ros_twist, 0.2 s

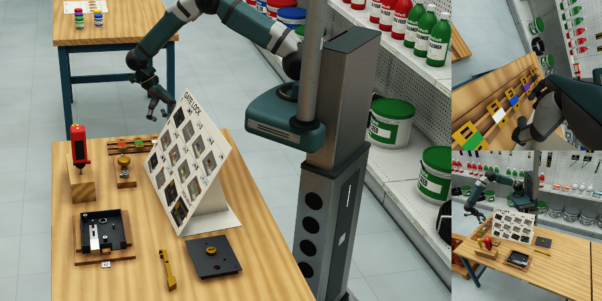R 503 143 84, -20 40 -89, -58 -78 -22, 25, tips 16 19 107, 16 75 108, 6 44 75. Base. Camera -788 1656 1080, 49 -73 -48, -82 -57 3

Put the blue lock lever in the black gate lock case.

twist: {linear: {x: -0.067, y: -0.052, z: 0.008}, angular: {x: -0.85, y: 0.06, z: -1.07}}
gripper: {position: 0.025}
thumb: {thumb_x: 0.000, thumb_y: 0.000, thumb_z: 0.000}
index: {index_x: 0.000, index_y: 0.000, index_z: 0.000}
middle: {middle_x: 0.000, middle_y: 0.000, middle_z: 0.000}
cmd_vel: {linear: {x: 0.000, y: 0.000}, angular: {z: 0.00}}
